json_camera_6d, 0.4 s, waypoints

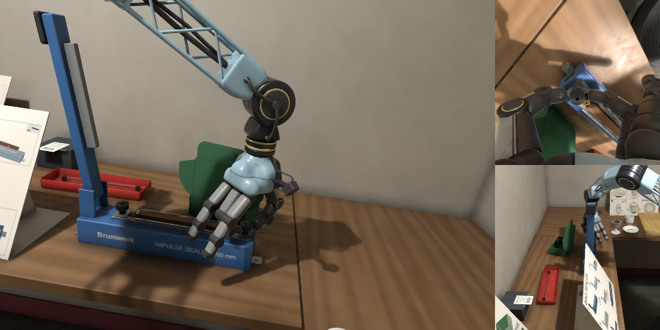R -1 139 670, -14 93 34, -76 12 -63, 33, tips 0 -29 157, 30 115 164, 0 27 160, -30 115 164. Camera 437, 12 -93 -34
{"arm": {"position": [-0.001, 0.139, 0.670], "rotation": [0.631, 0.350, -0.693, -0.764, 0.121, -0.634], "gripper": 0.033, "thumb": [0.000, -0.029, 0.157], "index": [0.030, 0.115, 0.164], "middle": [0.000, 0.027, 0.160], "ring": [-0.030, 0.115, 0.164]}}

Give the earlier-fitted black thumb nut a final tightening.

{"arm": {"position": [-0.005, 0.137, 0.673], "rotation": [0.656, 0.353, -0.668, -0.741, 0.131, -0.658], "gripper": 0.033, "thumb": [0.000, -0.029, 0.157], "index": [0.030, 0.124, 0.157], "middle": [0.000, 0.026, 0.160], "ring": [-0.030, 0.125, 0.157]}}
